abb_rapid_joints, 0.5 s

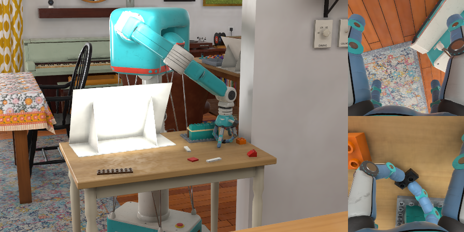R joints 64 31 -96 76 -106 58 60, 443 -164 741, 0 -1 -100, -100 -8 0, 12, tips 0 -12 112, 92 0 112, 0 13 113, -96 0 108. L joints -38 7 2 47 64 -14 97, -131 349 475, 7 -3 -100, 97 -22 8, 126, tips 0 73 123, 73 0 123, 0 -73 123, -73 0 123. Torso joints 513. Base. Camera 1118 -2085 1339, -42 88 -23, 90 43 0
T_ROB_R: MoveAbsJ [63.5,30.8,-95.8,76.2,-105.9,57.5,59.8], vmax, fine, tool0;
T_ROB_R: g_MoveTo 11.6;
T_ROB_R: Set_thumb [0.0,-11.8,111.7];
T_ROB_R: Set_index [92.4,0.0,111.9];
T_ROB_R: Set_middle [0.0,13.2,112.5];
T_ROB_R: Set_ring [-96.4,0.0,108.3];
T_ROB_L: MoveAbsJ [-38.3,6.5,1.8,47.0,63.9,-13.6,96.6], vmax, fine, tool0;
T_ROB_L: g_MoveTo 126.1;
T_ROB_L: Set_thumb [0.0,72.7,123.1];
T_ROB_L: Set_index [72.8,0.0,123.1];
T_ROB_L: Set_middle [0.0,-72.8,123.1];
T_ROB_L: Set_ring [-72.8,0.0,123.1];
Set_torso [513.3];
Set_base [0.0,0.0,0.0];

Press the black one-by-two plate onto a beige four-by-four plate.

T_ROB_R: MoveAbsJ [64.0,31.3,-95.6,77.2,-105.8,58.0,60.2], vmax, fine, tool0;
T_ROB_R: g_MoveTo 0.0;
T_ROB_R: Set_thumb [0.0,-8.2,108.9];
T_ROB_R: Set_index [87.4,0.0,115.9];
T_ROB_R: Set_middle [0.0,6.5,108.3];
T_ROB_R: Set_ring [-87.7,0.0,115.4];
